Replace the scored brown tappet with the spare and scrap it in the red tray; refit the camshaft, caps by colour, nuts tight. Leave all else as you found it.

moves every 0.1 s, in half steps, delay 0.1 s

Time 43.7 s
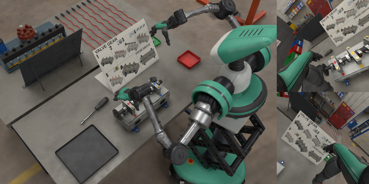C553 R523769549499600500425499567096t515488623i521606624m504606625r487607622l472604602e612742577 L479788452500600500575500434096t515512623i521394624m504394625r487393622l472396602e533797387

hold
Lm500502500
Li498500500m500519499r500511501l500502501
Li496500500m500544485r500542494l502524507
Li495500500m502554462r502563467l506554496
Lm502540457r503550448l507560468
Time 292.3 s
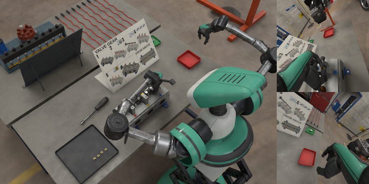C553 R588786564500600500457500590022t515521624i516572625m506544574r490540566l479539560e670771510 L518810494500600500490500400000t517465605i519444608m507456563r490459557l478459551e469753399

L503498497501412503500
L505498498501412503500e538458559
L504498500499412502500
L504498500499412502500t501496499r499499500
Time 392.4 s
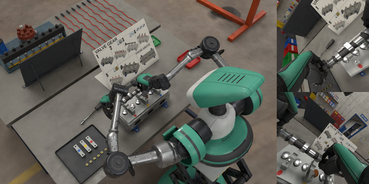C553 R490798478486598515433480571002t515535624i516558624m507545563r490543556l478541551e578754510 L454798444504597475567479429002t515466624i517442626m507455563r490457556l478458551e471764355

R435494433 L437492436e518530451
R437492434 L437492436e520528458
R437496434 L437498436e518526462
R437506434 L437508436502500501500e519526467
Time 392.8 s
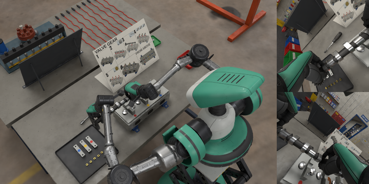C553 R476798464487598515433480571002t515535624i516558624m507545563r490543556l478541551e564755496 L440798430504597475567479429002t515466624i517442626m507455563r490457556l478458551e475771346

R448524446 L449524447
R468546465 L468546467
R487556484e481546487 L487556484t506471487
R499552497e490550503 L499550497
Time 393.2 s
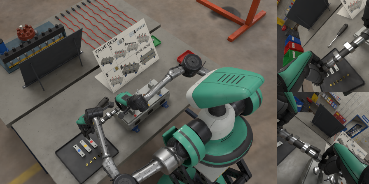C553 R467806456487598515433480571002t515535624i516558624m507545563r490543556l478541551e558758486 L431807421504597476567479429002t515466624i517442626m507455563r490457556l478458551e477775341

R504542501e497538507 L506536502
R504530500e500526506 L506524502
R503516497e500520504 L504512500
R503502497e501508503
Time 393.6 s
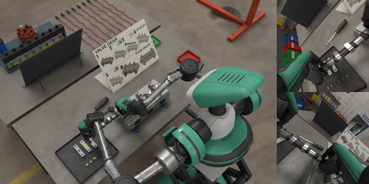C553 R467816456486598515433480571001t515535623i516558624m507545563r490543556l478541551e556768487 L431815421504597475567479429002t516466624i517442626m507455563r490457556l478458551e479777339

hold
R504494500 L504494501
hold
R503500499t502515495i503486495
R503498499t500499500i500499500
Ri500501500
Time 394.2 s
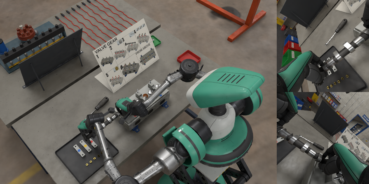C553 R467817456486598515433479571001t515535623i516558625m507545563r490543556l478541551e556769487 L431816421504597475567479429002t516466624i517442626m507455563r490457556l478458551e479777339

Rt500498500i499502500
Rt500499500i500502500
Rt500498500i500502500
Rt500490500i499509500m500498503r500500503l500500503
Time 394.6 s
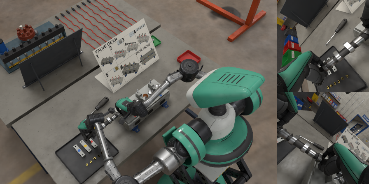C553 R467817456486598515433479571006t515532624i516561625m507545563r490543556l478541551e556769487 L431816421504597475567479429002t516466624i517442626m507455563r490457556l478458551e479777339

Rt500488500i499511500m500499504r500499504l500499503
Rt500491500m500499507r500497504l501498506
Rm500499507r500498505l500499504
Rm500500506r500500504l500500503
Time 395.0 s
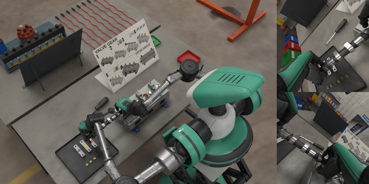C553 R467817456486598515433479571021t515521624i515572625m507543569r490540560l479539556e556769487 L431816421504597475567479429002t516466624i517442626m507455563r490457556l478458551e479777339

Rm500500504r500501503l500500502
Rr500500502
Rr500500502l500500502
R502496501
Rr500500501l501500501
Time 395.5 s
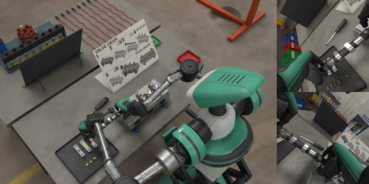C553 R467816456486598515433479571022t515520624i515573625m507543574r490541565l478540559e556769487 L431816421504597475567479429002t516466624i517442626m507455563r490457556l478458551e479777339

R503494499
R503492499 Lt506471487i505530485
R503488499
R502488501
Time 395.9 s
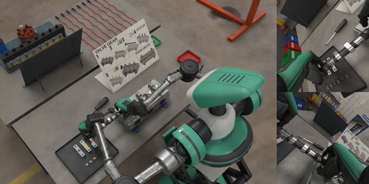C553 R467815456486598515433479571022t515520624i515573625m507543574r490540566l479539560e556768487 L431816421504597475567479429002t516466624i516442626m507455563r490457556l478458551e479777339

R502490501 L502492501
R502492501
hold
hold
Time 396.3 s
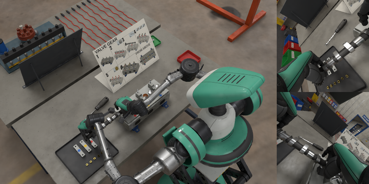C553 R467814456486598515433479571022t515520624i515573625m507543574r490540566l479539560e556767487 L431816421504597476567479429002t515466624i516442626m507455563r490457556l478458551e479777339

hold
hold
R504498500
R506496500
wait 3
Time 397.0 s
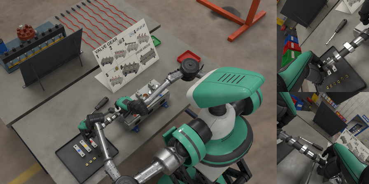C553 R467814456486598515433479571022t515520624i515573625m507543574r490540566l479539560e556767487 L431816421504597475567479429002t515466624i516442626m507455563r490457556l478458551e479777339

R502482501t500497500i500503500
R502464501
R504444501
R507432505
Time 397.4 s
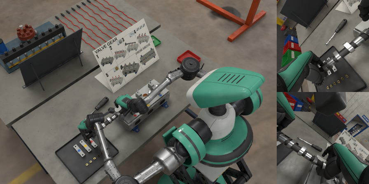C553 R467809456486598515433480571026t515518624i515575625m507543574r490540566l479539560e556765487 L431816421504597475567479429002t515466624i516442626m507455563r490457556l478458551e479777339

R524430522e523456524
R545440540e540450547
R564462558496500499500
R572484570493500497500
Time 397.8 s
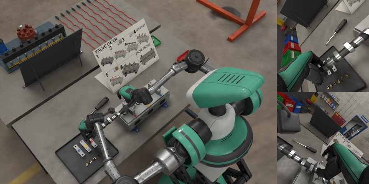C553 R476795464486598514433480571027t515518624i515576625m507543574r490540566l479539560e564755496 L431816421504597476567479429002t516466624i516442626m507455563r490457556l478458551e479777339

R575498573489498496500
R575500573487498495500
R574500570487500495500
R568504564487500495500
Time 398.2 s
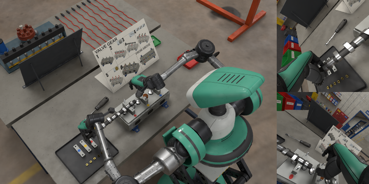C553 R491794479488599505432487572027t515518624i515576625m507543574r490540566l479539560e581757513 L431816421504597476567479429002t515466624i516442626m507455563r490457556l478458551e479777339

R556514555488500493500
R545526545488500493500
R526534527487500495500
R511536511489498496500
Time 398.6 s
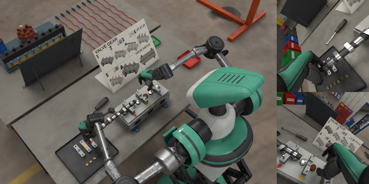C553 R501799488491600496431497573027t515518624i515576625m507543574r490540566l479539560e592762521 L431816421504597476567479429002t515466624i516442626m507455563r490457556l478458551e479777339

R504526501493498497500
R502514501
hold
hold
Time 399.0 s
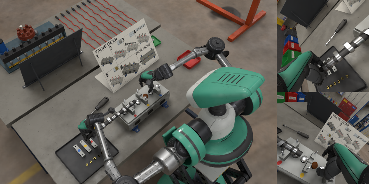C553 R501804488492599493431500572027t515518624i515576625m507543574r490540566l479539560e593764522 L431816421504597476567479429002t515466624i516442626m507455563r490457556l478458551e479777339

hold
R503518499500502500500
R501538496500504500500
R501550496
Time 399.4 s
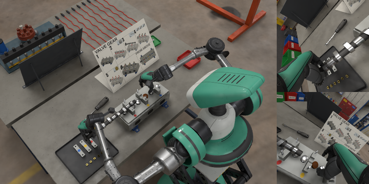C553 R501808488492599493432500573027t515518624i515576625m507543574r490540566l479539560e593766522 L431816421504597476567479429002t515466624i516442626m507455563r490457556l478458551e479777339

R503552497
R503548499
R502542501
R503532499
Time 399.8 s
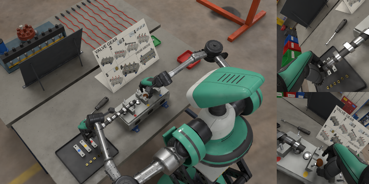C553 R501818488492599493432500573027t515518624i515576625m507543574r490540566l479539560e592770522 L431816421504597475567479429002t515466624i516442626m507455563r490457556l478458551e479777339

R503522499
R503510499
hold
R502502501t500500501
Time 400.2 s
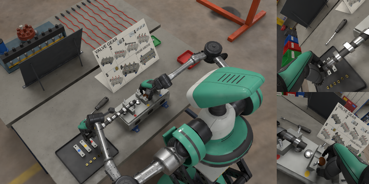C553 R501821487492599493432500573027t515517624i515576625m507543574r490540566l479539560e592771522 L431816421504597476567479429002t515466624i516442626m507455563r490457556l478458551e479777339

R502502501500500500500t500503501i500498501
Rt500505500i500496500
Ri500495500
Rt500505500i500494500
Rt500504500i500495500
Rt500504500i500494500
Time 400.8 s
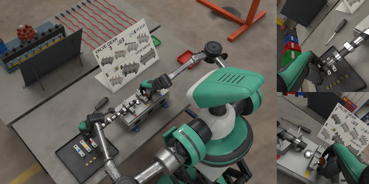C553 R501821488492599493432499573020t515522624i515572626m507543574r490540566l479539560e592771522 L431816421504597476567479429002t515466624i516442626m507455563r490457556l478458551e479777339

Rt500505500i500494500
Ri500494500
Rt500504500i500493500
Rt500501500i500496499
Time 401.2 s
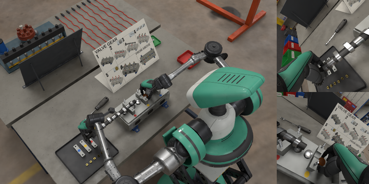C553 R501821488491599493432499573015t515526625i514568626m507543574r490540566l479539560e592771522 L431816421504597476567479429002t515466624i516442626m507455563r490457556l478458551e479777339

Rt501507498i502491497m500500499r500500499l500500499
Rt501513496i502485495m500500497r500500497l500500497
Rt502516495i503483495
Rm500500497r500500497l501500497
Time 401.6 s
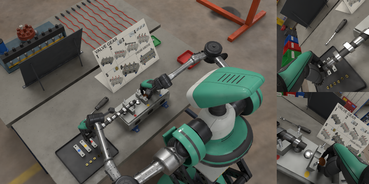C553 R501821488492599493432499573013t515527624i515566625m507543572r490540564l479539558e592771522 L431816421504597476567479429002t515466624i516442626m507455563r490457556l478458551e479777339

Rt501515496m500500497r500500497
Rm500500497l500500498
Rm500500497r500500497l500500498
hold
